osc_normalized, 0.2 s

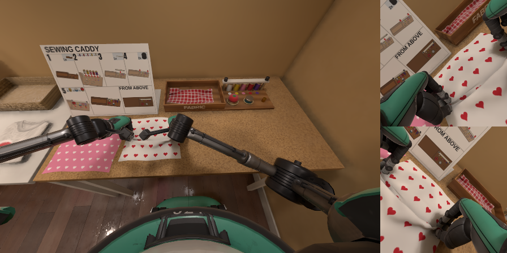R 415 48 815, -1 -1 -100, 98 19 -1, 0, tips 15 31 124, 22 45 124, 6 44 124, -11 43 56, -22 42 51. L 420 245 814, 0 0 -100, -99 15 0, 0, tips 16 -27 123, 22 -41 122, 5 -39 121, -10 -43 56, -22 -42 51. Base. Camera 126 -3 1294, 57 -2 -82, -4 -100 0

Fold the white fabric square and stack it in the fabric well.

[0.003, 0.004, 0.014, 0.000, 0.000, 0.000, 1.00, 0.000, 0.000, 0.000, 0.000, 0.000, 0.000, 0.000, 0.000, 0.000, 0.000, 0.000, 0.000, 0.000, 0.000, 0.000, -0.001, 0.000, 0.007, 0.000, 0.000, 0.000, 1.00, 0.000, 0.000, 0.000, 0.000, 0.000, 0.000, 0.000, 0.000, 0.000, 0.000, 0.000, 0.000, 0.000, 0.000, 0.000, 0.002, 0.000, -0.001]
